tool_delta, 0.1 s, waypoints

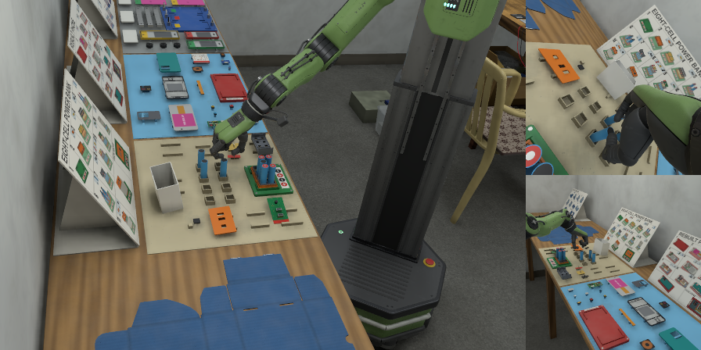R -14 843 1231, -10 98 16, -85 0 -52, 12, tips 17 28 107, 17 66 108, 7 44 74, -10 40 66. Base. Camera 922, 6 59 81, 99 -10 0

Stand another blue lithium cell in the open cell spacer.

R496504501500499499499t500500500i500500500m500500500r500500500 B500500500
